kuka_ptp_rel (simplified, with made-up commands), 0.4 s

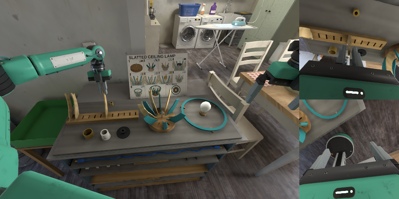R joints 122 56 -101 112 -68 98 -124, 499 -279 338, 0 0 -100, 0 -100 0, 110. L joints 100 55 -105 81 -70 96 -136, 598 406 166, -29 -11 -95, 33 -94 1, 17. Torso joints 667. Base. Head 14 42. Camera 136 21 604, 72 18 -67, 24 -97 0

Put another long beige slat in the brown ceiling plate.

R: PTP_REL {A1 0.03, A2 0.03, A3 0.01, A4 0.06, A5 0.01, A6 0.01, A7 0.03}
L: PTP_REL {A1 -1.56, A2 0.04, A3 -0.15, A4 0.01, A5 -0.68, A6 -1.55, A7 -0.32}
